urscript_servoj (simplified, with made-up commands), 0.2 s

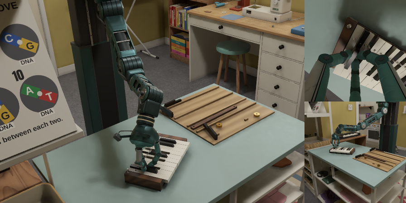R joints 18 55 41 -31 -65 -130, 660 -248 58, 5 -5 -100, -47 88 -7, 11, tips 0 -16 153, 10 6 152, -11 6 152. Torso joints 598. Base. Camera 1498 -778 836, -73 50 -47, 59 80 -6
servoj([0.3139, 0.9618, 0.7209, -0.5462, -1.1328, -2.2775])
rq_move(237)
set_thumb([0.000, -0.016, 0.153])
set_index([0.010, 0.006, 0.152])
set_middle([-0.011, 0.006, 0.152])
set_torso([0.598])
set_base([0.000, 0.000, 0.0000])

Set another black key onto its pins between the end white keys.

servoj([0.3139, 0.9622, 0.7040, -0.5507, -1.1188, -2.2672])
rq_move(255)
set_thumb([0.000, -0.012, 0.151])
set_index([0.009, 0.004, 0.151])
set_middle([-0.011, 0.004, 0.151])
